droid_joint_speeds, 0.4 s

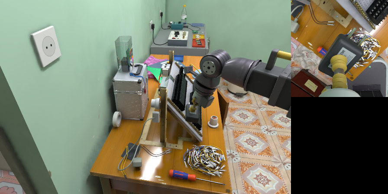R joints -14 93 24 39 0 -77 9, 628 144 994, 27 7 -96, 10 -99 -5, 0. Torso joints 652. Camera 232 573 1415, 72 -44 -54, -54 -84 -4

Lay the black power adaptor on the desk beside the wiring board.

[0.38, -0.10, 0.007, 0.006, 0.00, 0.11, -0.26, 1.00, 0.000]
